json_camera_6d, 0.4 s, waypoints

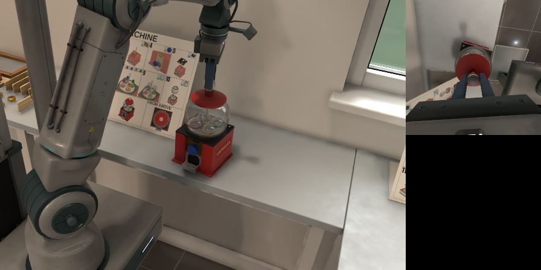R 18 -139 1045, -7 83 55, -18 54 -83, 27. Base. Camera 718, 7 -83 -56
{"arm": {"position": [0.018, -0.139, 1.045], "rotation": [0.981, 0.160, -0.107, -0.177, 0.537, -0.825], "gripper": 0.027}, "base": [0.000, 0.000, 0.000]}

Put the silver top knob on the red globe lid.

{"arm": {"position": [0.018, -0.139, 1.045], "rotation": [0.457, 0.522, -0.721, -0.887, 0.205, -0.414], "gripper": 0.000}, "base": [0.000, 0.000, 0.000]}
